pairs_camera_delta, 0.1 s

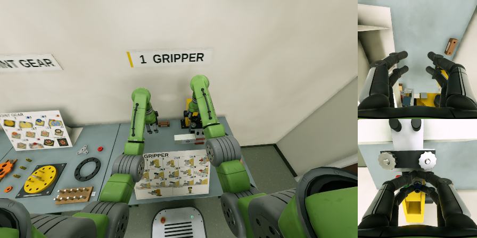R 101 0 748, 1 64 77, -100 8 -5, 0, tips 19 -6 145, 18 5 145, -18 13 146, -18 -13 146. L -155 52 752, 6 62 78, -14 -77 63, 40, tips 18 28 147, 18 -28 147, -18 -28 147, -18 28 146. Base. Camera 1615, 0 -65 -76

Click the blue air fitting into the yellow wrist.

R: position x=+0 y=-3 z=-4 rotation rx=+0.2 ry=+0.0 rz=+0.0 thumb thumb_x=+0 thumb_y=-1 thumb_z=+0 index index_x=+0 index_y=+0 index_z=-1 middle middle_x=+0 middle_y=-5 middle_z=-1 ring ring_x=+0 ring_y=+5 ring_z=-1 | L: position x=+0 y=+0 z=+0 grip=+1 thumb thumb_x=+0 thumb_y=+0 thumb_z=+0 index index_x=+0 index_y=+0 index_z=+0 middle middle_x=+0 middle_y=+0 middle_z=+0 ring ring_x=+0 ring_y=+0 ring_z=+0 | base forward=+0 left=+0 turn_left=+0.0
